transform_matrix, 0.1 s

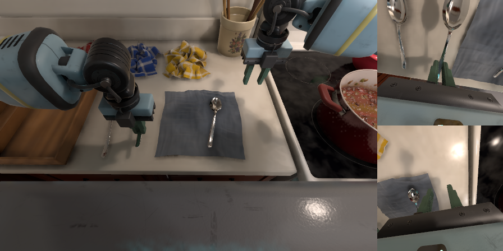R 549 -203 1007, -1 0 -100, 1 -100 0, 35. L 390 139 970, 0 0 -100, -3 -100 0, 10. Base. Head 0 57. Camera 151 0 1361, 54 0 -84, 0 -100 0
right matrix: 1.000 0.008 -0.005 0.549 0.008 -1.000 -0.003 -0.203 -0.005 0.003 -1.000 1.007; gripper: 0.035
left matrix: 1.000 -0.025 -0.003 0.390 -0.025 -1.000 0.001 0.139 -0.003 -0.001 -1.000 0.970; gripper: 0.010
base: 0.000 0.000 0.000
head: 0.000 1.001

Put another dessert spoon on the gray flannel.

right matrix: 1.000 0.007 -0.006 0.550 0.007 -1.000 -0.002 -0.203 -0.006 0.002 -1.000 1.006
left matrix: 0.998 -0.060 -0.003 0.393 -0.060 -0.998 0.001 0.098 -0.003 -0.001 -1.000 0.972; gripper: 0.008
